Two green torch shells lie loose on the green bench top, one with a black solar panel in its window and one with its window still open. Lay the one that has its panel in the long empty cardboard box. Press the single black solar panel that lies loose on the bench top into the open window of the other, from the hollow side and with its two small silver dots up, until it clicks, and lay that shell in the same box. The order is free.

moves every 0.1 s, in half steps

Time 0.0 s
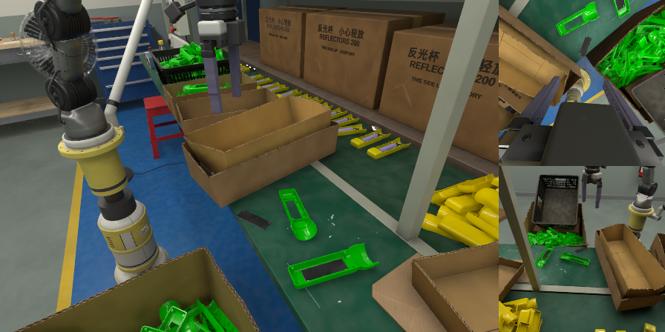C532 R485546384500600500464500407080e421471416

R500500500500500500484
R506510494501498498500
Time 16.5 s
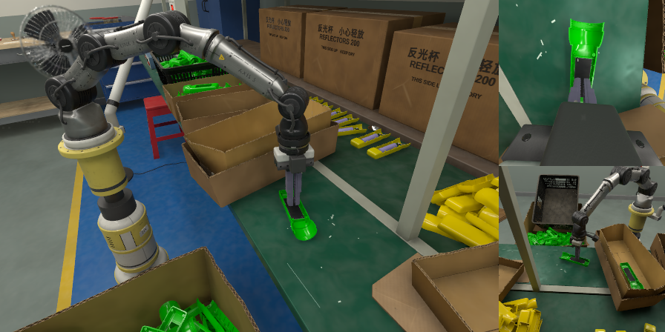C532 R518611383501600495401500486000e456515409

hold
R500506500
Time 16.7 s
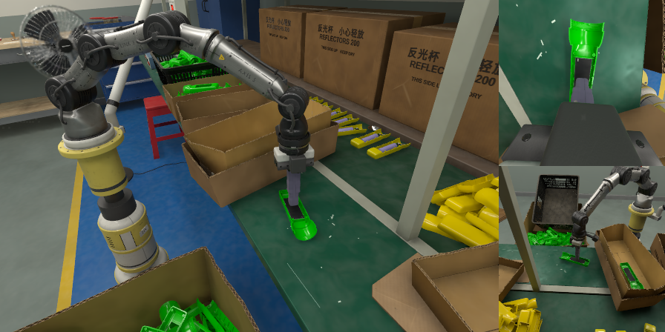C532 R518611383501600495401500486000e456515409

R500516500
R500522500
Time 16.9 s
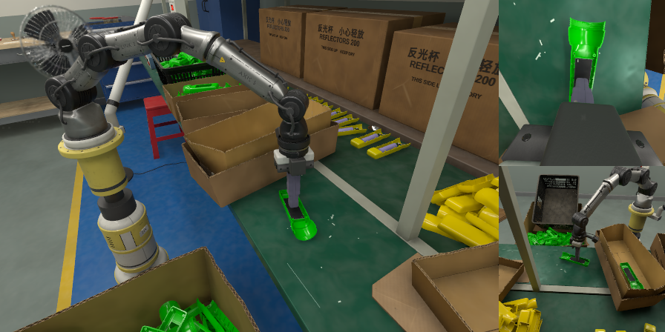C532 R518613383501600495401500486000e457516409

R501520498
R501516498
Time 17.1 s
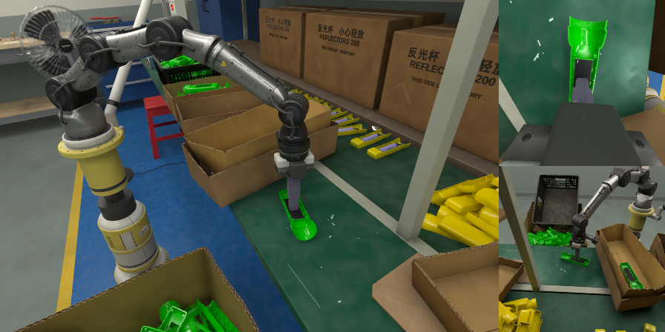C532 R519615383501600495401500486000e457518408

R498516499
R498518499
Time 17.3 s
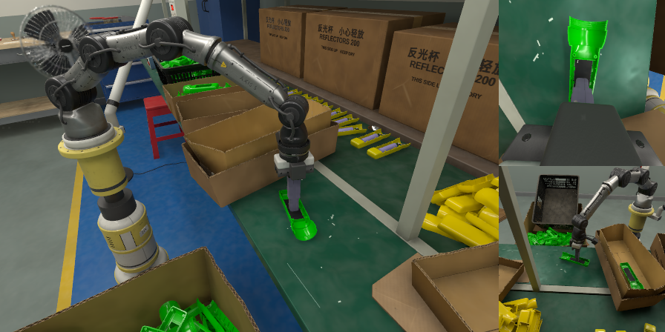C532 R519615383501600495401501486000e457518408

R498522499
R498524499
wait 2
R498504499
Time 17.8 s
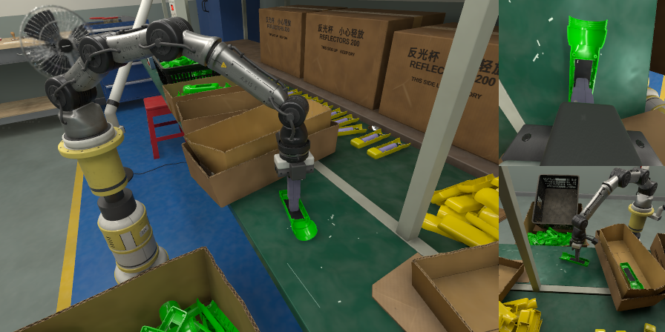C532 R519615383501600495401500486000e457518408

R498484499
R499470496506500502500
